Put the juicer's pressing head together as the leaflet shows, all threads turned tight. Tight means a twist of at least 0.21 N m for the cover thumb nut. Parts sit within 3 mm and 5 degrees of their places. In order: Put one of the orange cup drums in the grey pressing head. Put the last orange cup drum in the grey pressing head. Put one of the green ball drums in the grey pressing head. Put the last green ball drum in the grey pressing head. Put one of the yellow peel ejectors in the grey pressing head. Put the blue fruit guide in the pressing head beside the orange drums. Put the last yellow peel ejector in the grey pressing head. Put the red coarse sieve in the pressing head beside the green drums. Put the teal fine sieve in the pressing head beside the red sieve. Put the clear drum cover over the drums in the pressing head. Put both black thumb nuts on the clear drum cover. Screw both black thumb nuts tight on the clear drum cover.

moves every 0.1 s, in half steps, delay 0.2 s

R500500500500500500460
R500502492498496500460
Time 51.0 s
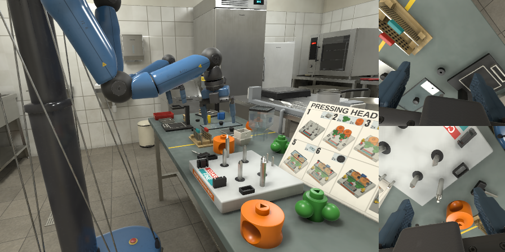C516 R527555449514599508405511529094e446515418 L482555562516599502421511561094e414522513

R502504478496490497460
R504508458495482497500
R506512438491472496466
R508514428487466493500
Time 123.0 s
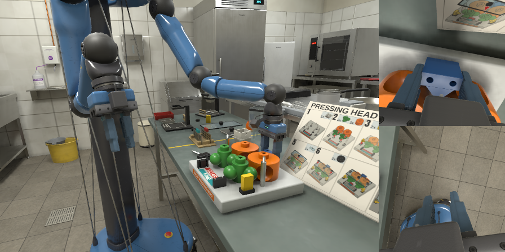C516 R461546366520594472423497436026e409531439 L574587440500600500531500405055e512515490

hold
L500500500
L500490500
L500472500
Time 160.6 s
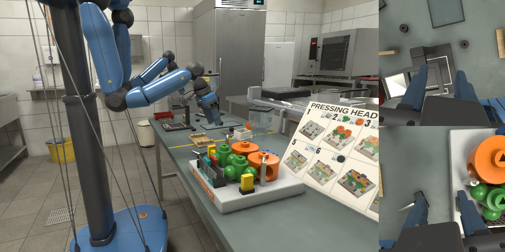C516 R527562476534594506543490410047e432531464 L489545603531594515495518402042e409531566

B529553541
B529553541
B527551540
B523545536
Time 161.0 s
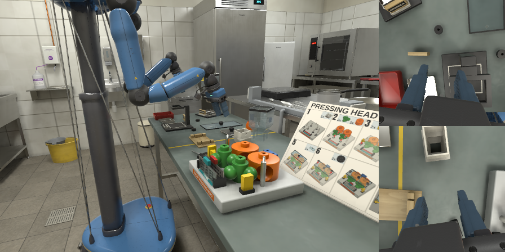C516 R543563521533594509554489417047e452531497 L489547641529594518508517402042e414531595

B519537530
B515526522
B509515513
hold
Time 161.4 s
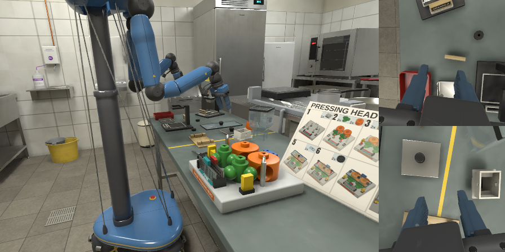C516 R550563555532594512563489423047e461531520 L483547670527594521518517403042e414531614

hold
hold
hold
hold
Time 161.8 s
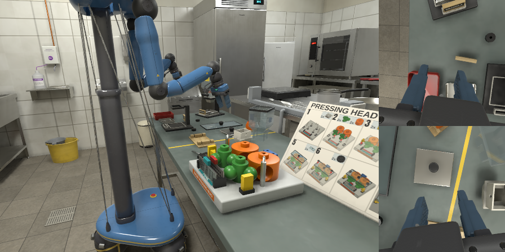C516 R550563558531594513564489424047e461531521 L483546672526594522519517403042e414531615

hold
hold
hold
hold
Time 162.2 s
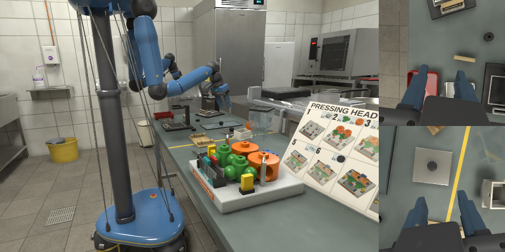C516 R550563559532594513564489424047e461531521 L483547672526594522519517403042e414531615

hold
R500506515
R499514535502498501500
R498524558503494503500
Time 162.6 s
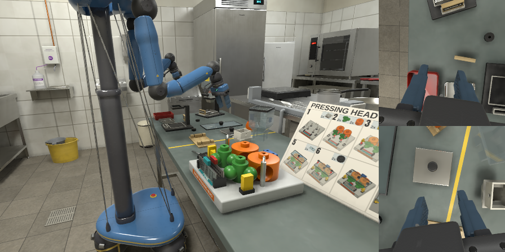C516 R550563558532594513564490424047e462531521 L483546672526594522519517403042e414531615

R499532575503494503500
R498536585503494503500
R497538589505492504500
R498538590506492502500
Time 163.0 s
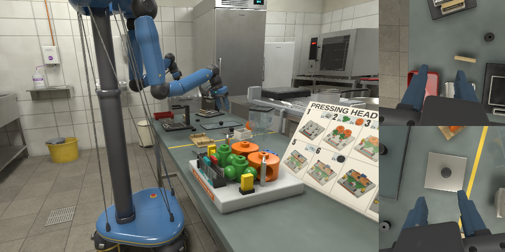C516 R550569573529594516566492426047e466530525 L483546672526594522519517403042e414531615

R496538591506492502500
R496538591505492504500
R498536590505492504500
R500532580506494502500
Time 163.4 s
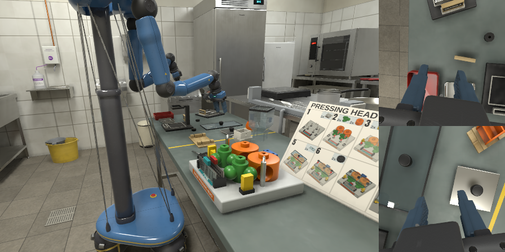C516 R549578593526594521571496430047e472528533 L483546672526594522519517403042e414531615

R498528566504494501500
R497520547504496501500
R499510529
R500504513502498501500
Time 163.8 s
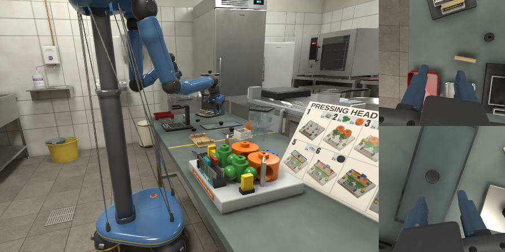C516 R549584608523594524574499433047e477526539 L483546672526594522519517403042e414531615

R499500504
hold
hold
hold
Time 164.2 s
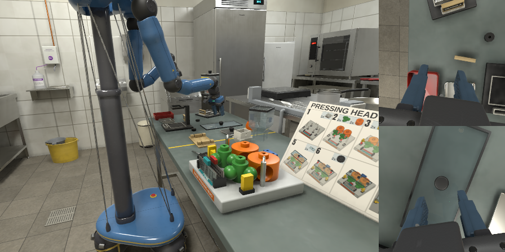C516 R549586612523594526575500434047e478525541 L483546672526594522519517403042e414531615

hold
hold
R499500502
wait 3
R503512503
R508528507
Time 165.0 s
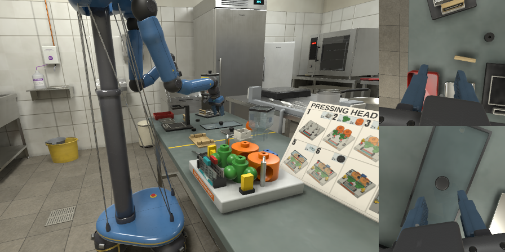C516 R549586612523594526575500434047e478525542 L483546672526594522519517403042e414531615

R513546513
R516554516
R514552515
R511542512
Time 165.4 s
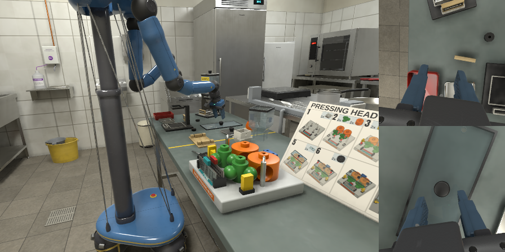C516 R551595615522594526575500434047e482522545 L482546672526594522519517403042e414531615

R508530509
R504522506
R503512503
hold
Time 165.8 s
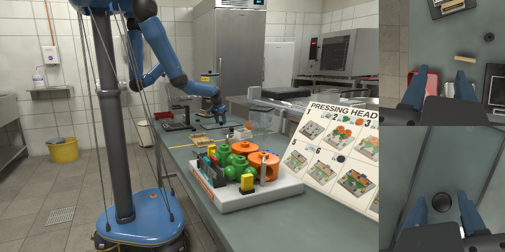C516 R553603617523594526575500434047e486519550 L483546672526594522519517403042e414531615

hold
R498500499500502500474
hold
R500498500
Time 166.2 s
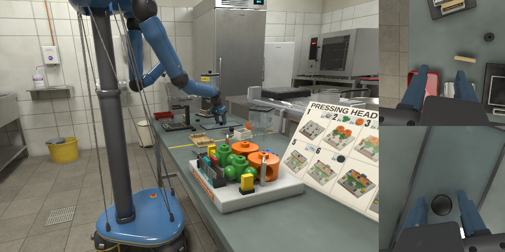C516 R554603617523594526574500433047e487519550 L483546672526594522519517403042e414531615

hold
hold
hold
hold
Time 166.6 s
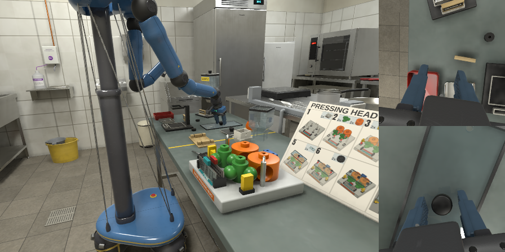C516 R554603617523594526574500433047e487519550 L483546672526594522519517403042e414531615

hold
hold
hold
hold
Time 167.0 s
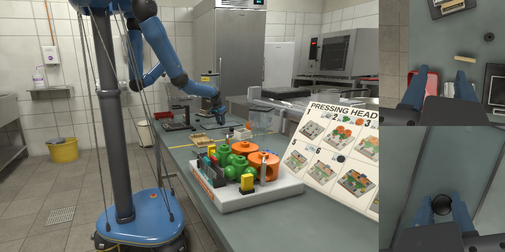C516 R554603617523594526574500433029e487519550 L483546672526594522519517403042e414531615

R500500500500500500490
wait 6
R498480499
R499458496
R501434484500506500500
R498418466501514503500
R498408455501520503500
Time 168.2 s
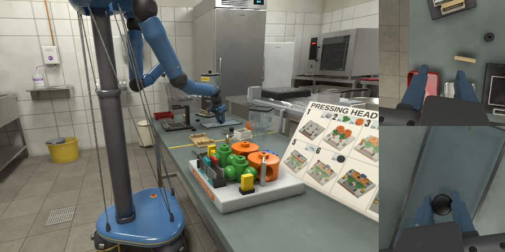C516 R554597616523594525574500433029e484521547 L483546672526594522519517403042e414531615

R499406449501522503500
R500406448504522501500
R499408445504522501500
R493416437501524503500
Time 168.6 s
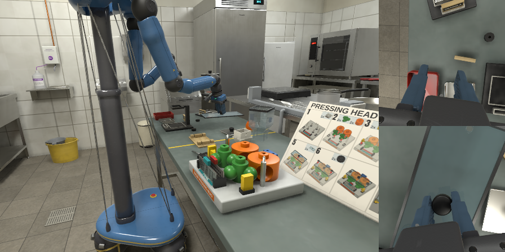C516 R553577606525594523563503423029e478526539 L483546672526594522519517403042e414531615

R490426425501526503500
R483444415501526503500
R476462404499526502500
R472480398497524501500
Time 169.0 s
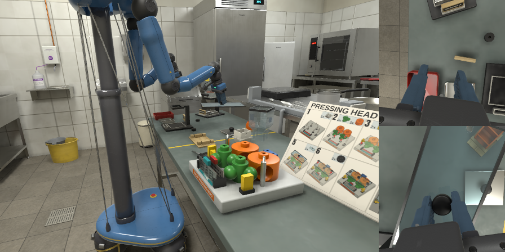C516 R551560591527594521548505412029e473528532 L483546672526594522519517403042e414531615

R470492396497524501500
R470498396498524499500
R469500395498524499500
R468500397498522499500
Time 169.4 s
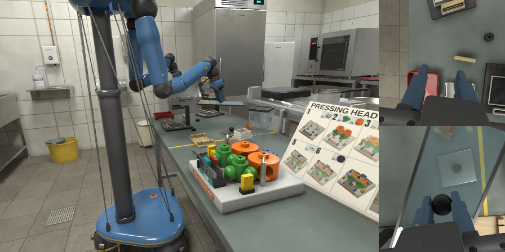C516 R545556569530594515531505405029e462531522 L483546672526594522519517403042e414531615

R469500395498522499500
R469500395498524499500
R469500395498524499500
R475500393498524499500
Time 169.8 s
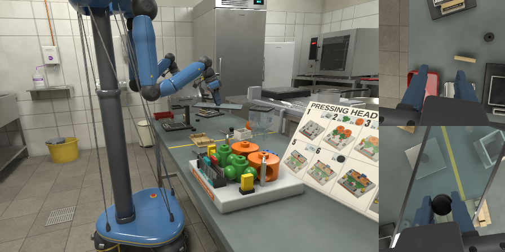C516 R539556549532594510517504402029e452531517 L483546672526594522519517403042e414531615

R482500391498524499500
R493500393498524499500
R503500392497524501500
R512500390497524501500
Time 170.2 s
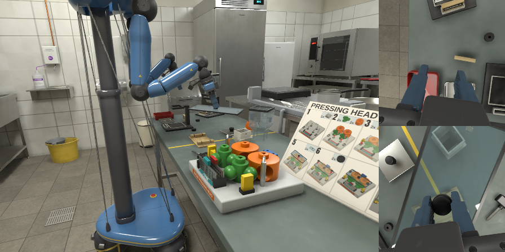C516 R533556523533594503497504400029e440530517 L482546672526594522519517403042e414531615

R520502391497524501500
R524500392497524501500
R526500393497524503500
R526500393496524501500
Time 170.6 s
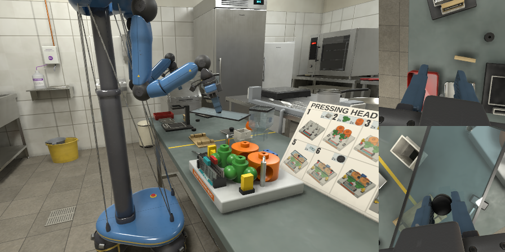C516 R536556503532595497482503402029e444531520 L483546672526594522519517403042e414531615

R526498393496524501500
R527498391496524501500
R525500390496524499500
R522504392496524499500
